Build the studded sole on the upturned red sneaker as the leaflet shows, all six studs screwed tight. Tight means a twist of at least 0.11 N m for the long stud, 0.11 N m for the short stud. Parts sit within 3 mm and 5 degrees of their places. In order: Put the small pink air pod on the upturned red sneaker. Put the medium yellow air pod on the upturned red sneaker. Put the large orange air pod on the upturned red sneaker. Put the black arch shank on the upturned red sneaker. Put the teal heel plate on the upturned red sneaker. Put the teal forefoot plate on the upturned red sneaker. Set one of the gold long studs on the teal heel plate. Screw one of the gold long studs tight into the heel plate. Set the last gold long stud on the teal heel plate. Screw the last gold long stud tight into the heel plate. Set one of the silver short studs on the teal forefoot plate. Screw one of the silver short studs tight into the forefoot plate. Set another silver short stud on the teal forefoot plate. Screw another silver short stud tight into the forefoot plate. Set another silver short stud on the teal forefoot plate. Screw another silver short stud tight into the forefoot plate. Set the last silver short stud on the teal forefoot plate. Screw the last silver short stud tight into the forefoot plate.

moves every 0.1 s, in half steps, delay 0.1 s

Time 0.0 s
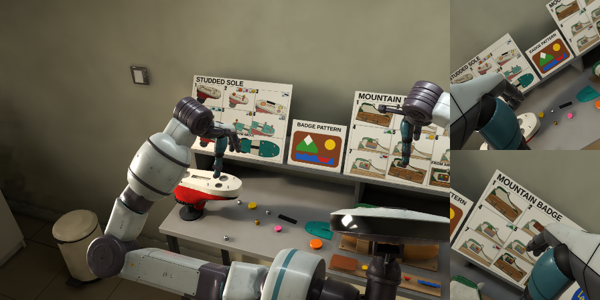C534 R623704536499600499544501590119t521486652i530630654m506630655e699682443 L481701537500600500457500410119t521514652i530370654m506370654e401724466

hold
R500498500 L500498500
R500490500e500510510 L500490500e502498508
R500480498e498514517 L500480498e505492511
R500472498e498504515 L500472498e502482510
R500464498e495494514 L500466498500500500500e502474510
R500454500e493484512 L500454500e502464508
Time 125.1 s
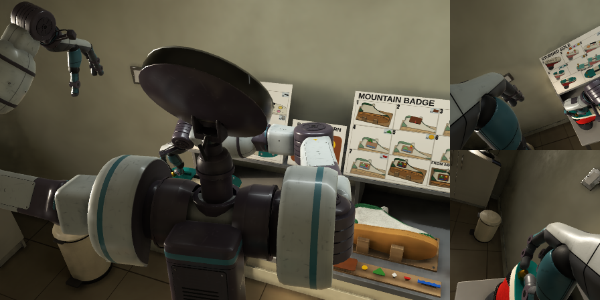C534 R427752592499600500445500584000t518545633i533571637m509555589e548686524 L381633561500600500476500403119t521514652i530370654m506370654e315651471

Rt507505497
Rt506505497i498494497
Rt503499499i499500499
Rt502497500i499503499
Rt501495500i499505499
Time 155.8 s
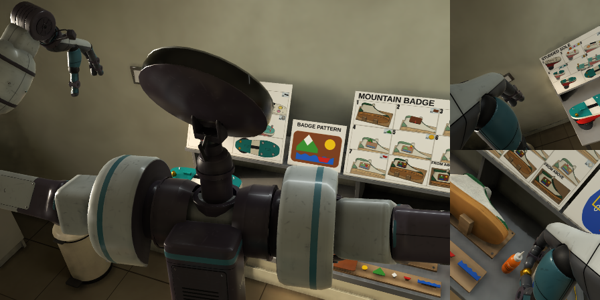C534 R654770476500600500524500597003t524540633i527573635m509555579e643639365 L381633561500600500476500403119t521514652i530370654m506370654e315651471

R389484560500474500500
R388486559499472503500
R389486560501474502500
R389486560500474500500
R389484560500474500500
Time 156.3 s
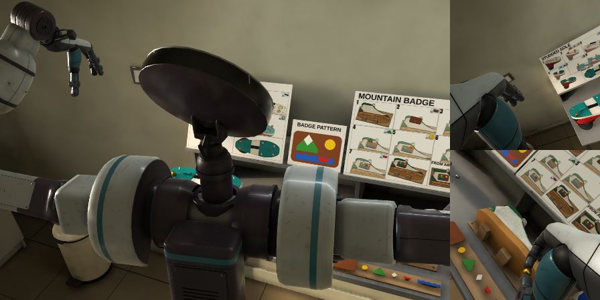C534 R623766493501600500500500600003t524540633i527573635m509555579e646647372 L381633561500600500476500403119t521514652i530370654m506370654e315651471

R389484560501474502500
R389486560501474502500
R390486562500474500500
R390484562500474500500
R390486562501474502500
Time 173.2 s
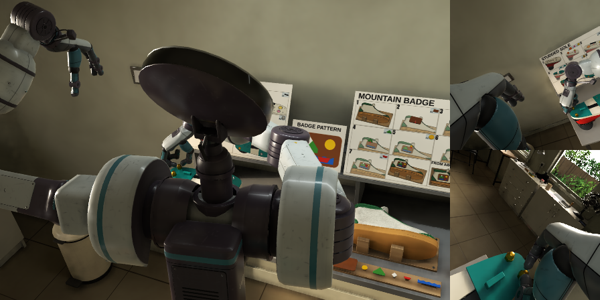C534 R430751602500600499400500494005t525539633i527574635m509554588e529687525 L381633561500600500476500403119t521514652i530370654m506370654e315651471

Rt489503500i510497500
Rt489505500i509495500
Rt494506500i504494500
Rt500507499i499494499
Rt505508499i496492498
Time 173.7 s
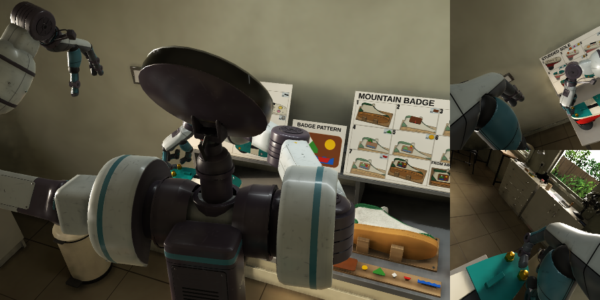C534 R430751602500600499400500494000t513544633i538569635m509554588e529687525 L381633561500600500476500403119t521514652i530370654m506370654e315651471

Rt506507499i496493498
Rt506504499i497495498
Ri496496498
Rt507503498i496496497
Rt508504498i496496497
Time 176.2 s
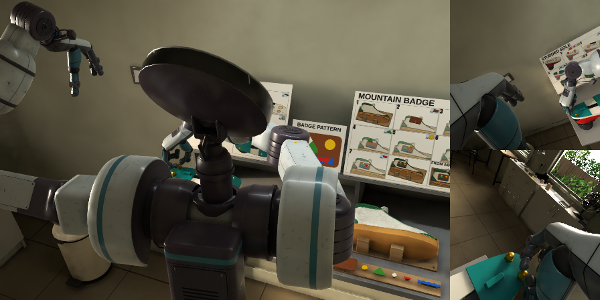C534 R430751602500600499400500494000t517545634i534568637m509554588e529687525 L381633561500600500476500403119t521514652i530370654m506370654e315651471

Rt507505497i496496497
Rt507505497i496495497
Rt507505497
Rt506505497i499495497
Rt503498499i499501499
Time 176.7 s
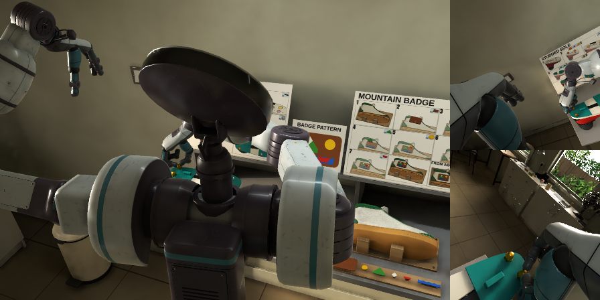C534 R430751603500600499400500494000t523543634i528570636m509554588e529687525 L381633561500600500476500403119t521514652i530370654m506370654e315651471

Rt501495499i499505499
hold
Rt497497500i503504500
Rt492500500i507500500
R500502500t489504500i510496500
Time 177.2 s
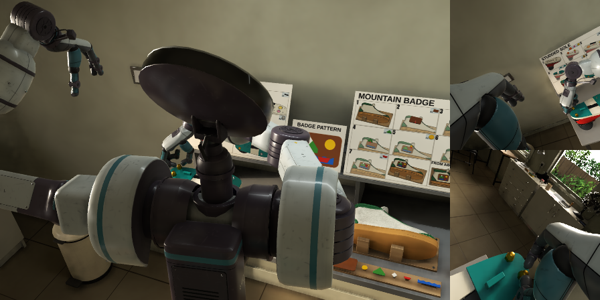C534 R430751602500600499400500494006t523539633i529575635m509554588e529687525 L381633561500600500476500403119t521514652i530370654m506370654e315651471

Rt490505500i509495500
Rt496506500i504494500
Rt502507499i499494499
Rt505508499i495492498
Rt506505499
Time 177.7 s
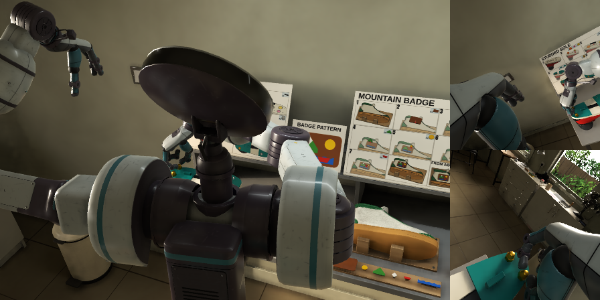C534 R430751602500600499400500494000t514546633i537567635m509554588e529688525 L381633561500600500476500403119t521514652i530370654m506370654e315651471

Ri496495498
Rt506504498i496496497
Rt507504498i496496497
Rt508504497i496496496
Rt508505497i496496497
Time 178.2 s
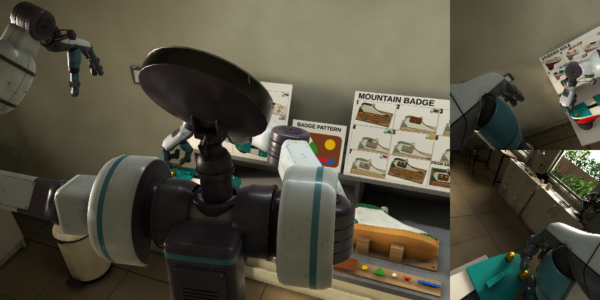C534 R430751602500600499400500494000t517545634i533569637m509554588e529687525 L381633561500600500476500403119t521514652i530370654m506370654e315651471

Rt507505497i496495497
Rt507505497i497495497
hold
Rt503499499i499501499
Rt501497499i499503499
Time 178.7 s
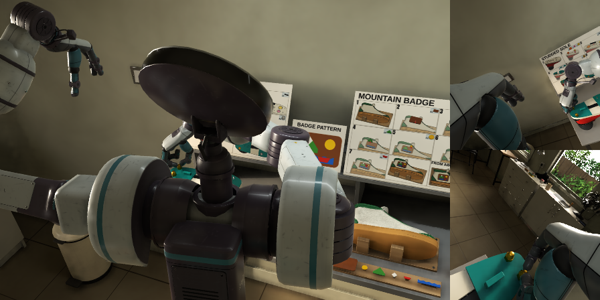C534 R430751603500600499400500494000t524543634i527570636m509554588e529687525 L381633561500600500476500403119t521514652i530370654m506370654e315651471

Rt501495500i499505500
Rt498496500i501504500
Rt494499500i506501500
Rt490502500i510498500
Rt489505500i510495500
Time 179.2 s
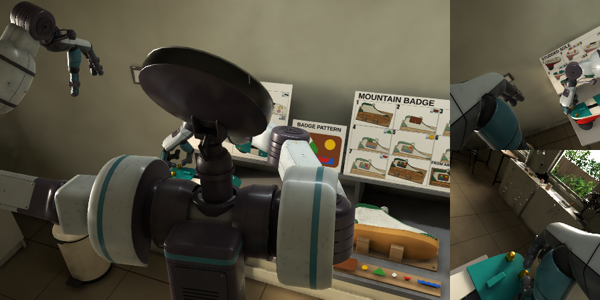C534 R430751602500600499400500494005t521539633i531575636m509554588e529688525 L381633561500600500476500403119t521514652i530370654m506370654e315651471

Rt493506500i506495500
Rt499507499i500494499
Rt505507499i496493498
Rt506507498i495492497
Rt506504499i497495498
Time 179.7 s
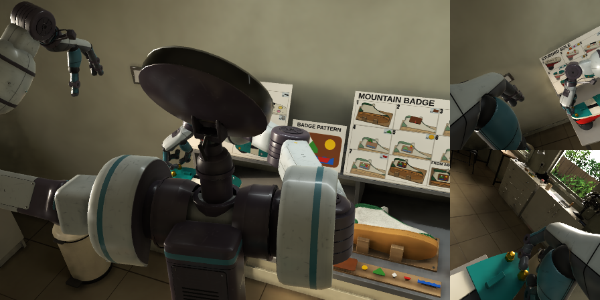C534 R430751602500600499400500494000t514547633i536567635m509554588e529688525 L381633561500600500476500403119t521514652i530370654m506370654e315651471

Ri496496498
Rt507504498
Rt508504498i496496497
Rt508504497i496496496
Rt508505497i495496497
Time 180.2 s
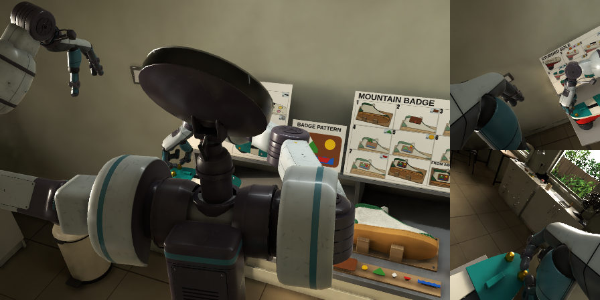C534 R430751602500600499400500494000t518544634i533569637m509554588e529687525 L381633561500600500476500403119t521514652i530370654m506370654e315651471

Rt508505497
Ri498495497
Rt506506497
Rt502498499i499502499
Rt501495499i499505499
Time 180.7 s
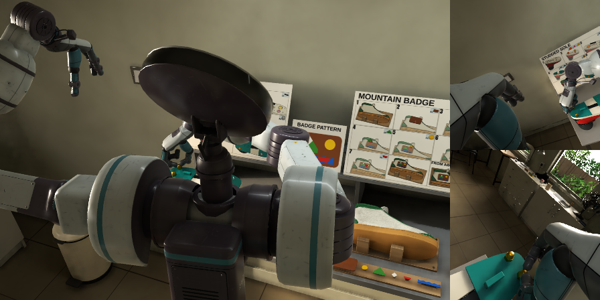C534 R430751603500600499400500494000t524543634i528570636m509554588e529687525 L381633562500600500476500403119t521514652i530370654m506370654e315651471

hold
R500500500t496497500i504503500
Rt491501500i508499500
Rt488504500i510496500
Rt491506500i508494500
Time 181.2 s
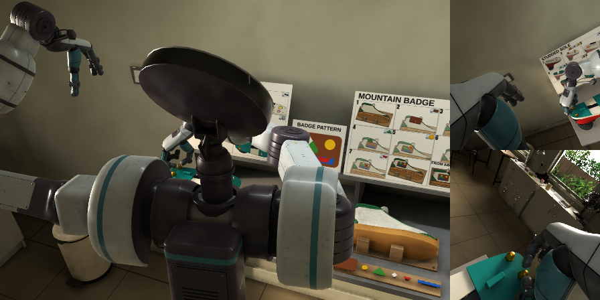C534 R430751602500600499400500494004t519540633i533574635m509554588e529688525 L381633561500600500476500403119t521514652i530370654m506370654e315651471

Rt497506500i503494500
Rt503507500i498493499
Rt506508499i495493498
Rt506505499
Ri496496498
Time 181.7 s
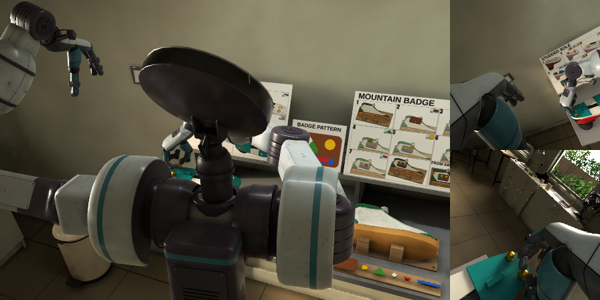C534 R430751602500600499400500494000t514547634i536567636m509554588e529687525 L381633561500600500476500403119t521514652i530370654m506370654e315651471

Rt507504498i496496497
Rt508504498i496496497
Rt508504497i496496497
Rt508504497i496496497
Rt507505496i496495496
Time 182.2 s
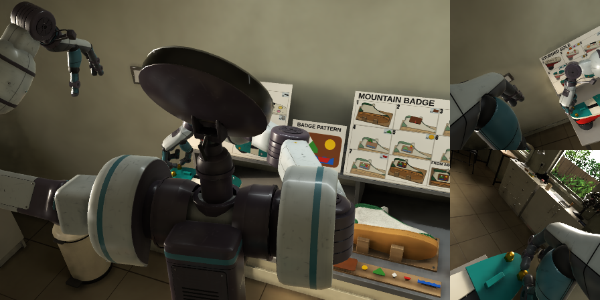C534 R430751603500600499400500494000t519544634i532569637m509554588e529687525 L381633561500600500476500403119t521514652i530370654m506370654e315651471

Rt507506497i497495497
hold
Rt503499499i499501499
Rt501496499i499504499
Rt501495499i499505499
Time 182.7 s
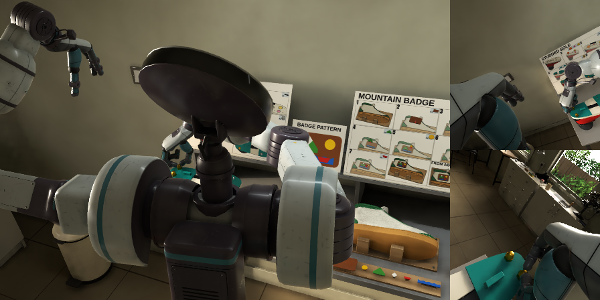C534 R430751603500600499400500494000t525543633i527570636m509554588e529687525 L381633561500600500476500403119t521514652i530370654m506370654e315651471

Rt498496500i502504500
Rt493500500i507501500
Rt489503500i510497500
Rt489505500i509495500
Rt494506500i504494500
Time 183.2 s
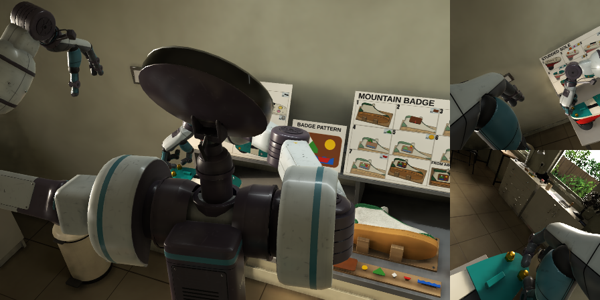C534 R430751602500600499400500494003t516540633i535573635m509554588e529688525 L381633561500600500476500403119t521514652i530370654m506370654e315651471

Rt500507499i499494499
Rt505508499i496493498
Rt506507499i496493498
Rt506504499i497495498
Rt507503499i497496498
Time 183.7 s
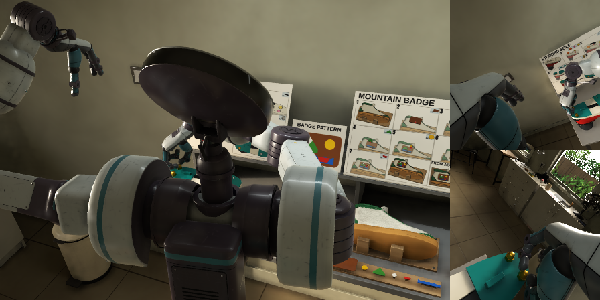C534 R430751602500600499400500494000t514547633i536567636m509554588e529687525 L381633561500600500476500403119t521514652i530370654m506370654e315651471

Ri496496497
Rt508503498i495496497
Rt508504497i495496497
Rt508504497i496496497
Rt508505497i497495497
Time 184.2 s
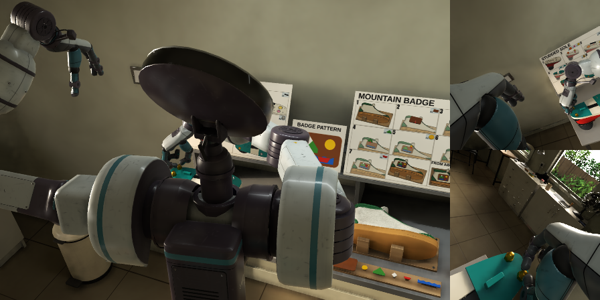C534 R430751602500600499400500494000t520544634i530569636m509554588e529687525 L381633561500600500476500403119t521514652i530370654m506370654e315651471

Ri498495497
Rt505506497
Rt502498499i499503499
Rt501495499i499506499
Rt500495500i501505500
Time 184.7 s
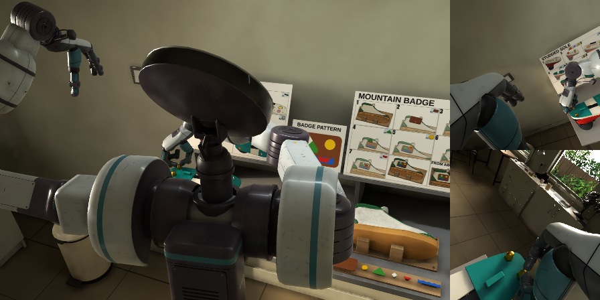C534 R430751603500600499400500494000t525543633i527571635m509554588e529687525 L381633561500600500476500403119t521514652i530370654m506370654e315651471

Rt495497500i505502500
Rt490502500i509498500
Rt488505500i510495500
Rt492506500i507495500
Rt498506500i501494500
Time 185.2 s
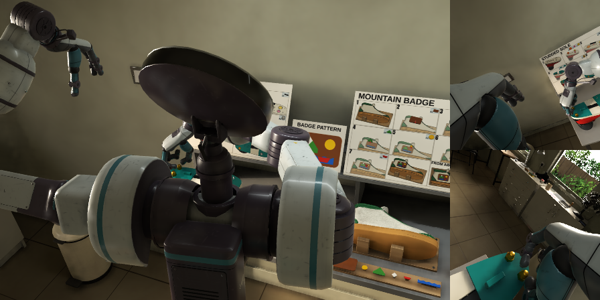C534 R430751602500600499400500494001t514542633i537571636m509554588e529688525 L381633561500600500476500403119t521514652i530370654m506370654e315651471

Rt504507499i497493498
Rt506508499i495492498
Rt506504499i496495498
R500502500i496496498
Rt507503498i496496497
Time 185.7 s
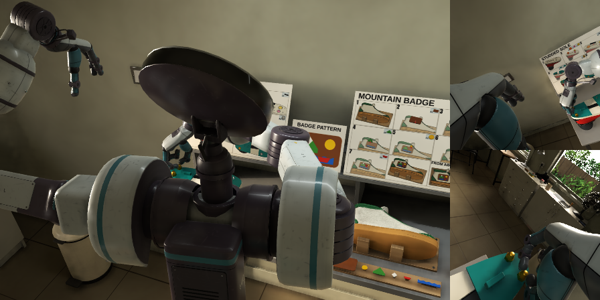C534 R430751602500600499400500494000t515546634i536567636m509554588e529687525 L381633561500600500476500403119t521514652i530370654m506370654e315651471

Rt507504498i496496497
Rt508504497i496496497
Rt508505497i496496497
Rt507505497i496496497
Rt507506497
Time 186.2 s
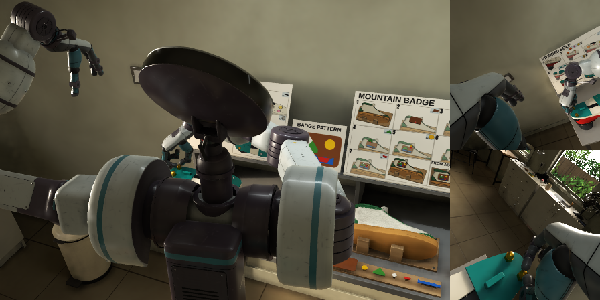C534 R430751603500600499400500494000t521543634i530570637m509554588e529687525 L381633561500600500476500403119t521514652i530370654m506370654e315651471

hold
Rt502499499i499501499
Rt501496499i499505499
Rt501495499
Rt497496500i503504500
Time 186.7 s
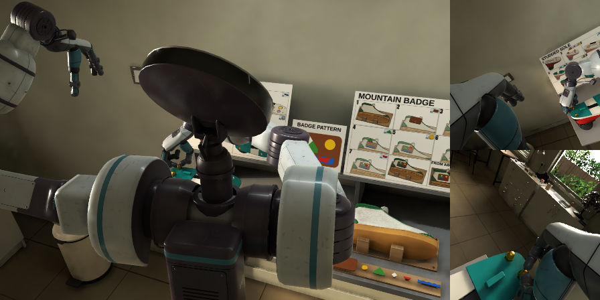C534 R430751602500600499400500494002t525541633i527573635m509554588e529688525 L381633561500600500476500403119t521514652i530370654m506370654e315651471

Rt492500500i507500500
Rt489504500i511496500
Rt490505500i509495500
Rt496506500i504494500
Rt502507500i498493499
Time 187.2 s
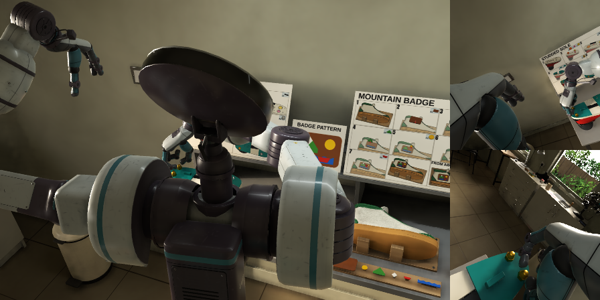C534 R430751602500600499400500494000t513543633i538571635m509554588e529688525 L381633561500600500476500403119t521514652i530370654m506370654e315651471

Rt506508499i495492498
Rt506505499i495494498
hold
Rt506504498i496496497
Rt507504498
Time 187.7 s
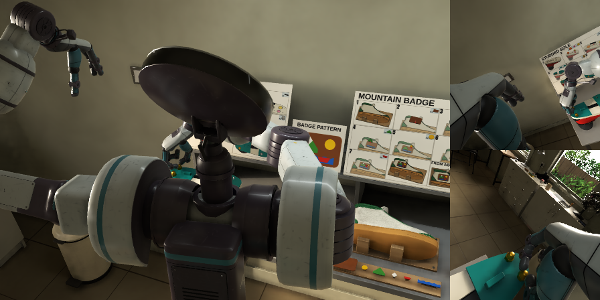C534 R430751602500600499400500494000t515546634i535567636m509554588e529687525 L381633561500600500476500403119t521514652i530370654m506370654e315651471

Rt508504497i496496497
Rt508504497i496496497
Rt508505497i496495497
Rt507505497i497495497
hold
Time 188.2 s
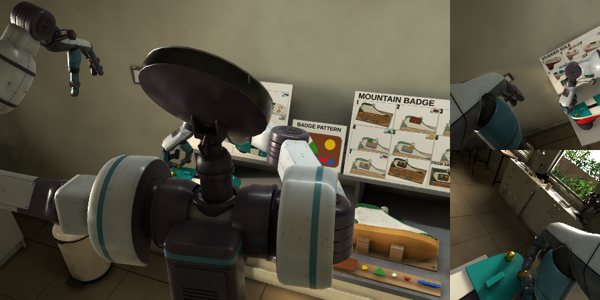C534 R430751603500600499400500494000t522543634i529570637m509554588e529687525 L381633561500600500476500403119t521514652i530370654m506370654e315651471

Rt503500499i499501499
Rt501497499i499504499
Rt501495499i499505499
Rt498496500i501504500
Rt494499500i505501500
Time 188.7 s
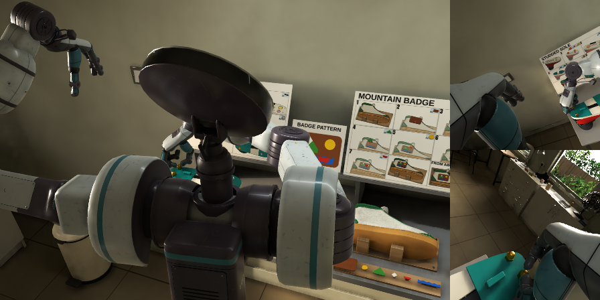C534 R430751602500600499400500494004t525540633i527574635m509554588e529688525 L381633561500600500476500403119t521514652i530370654m506370654e315651471

Rt490502500i510498500
Rt489505500i510495500
Rt493506500i506495500
Rt499506499i500494499
Rt505507499i496493498
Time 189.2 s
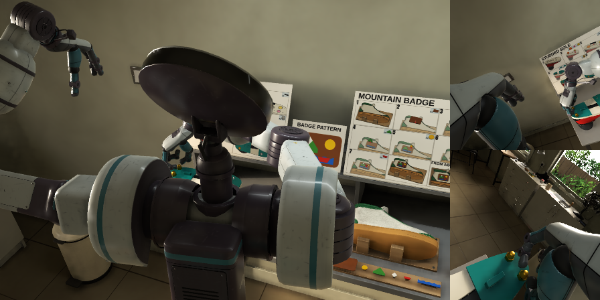C534 R430751602500600499400500494000t512544633i538570636m509554588e529688525 L381633561500600500476500403119t521514652i530370654m506370654e315651471

Rt506507499i495492498
Rt506504500i497495499
Rt506504499i497496498
Rt507504498i496496497
Rt508504498i496496497
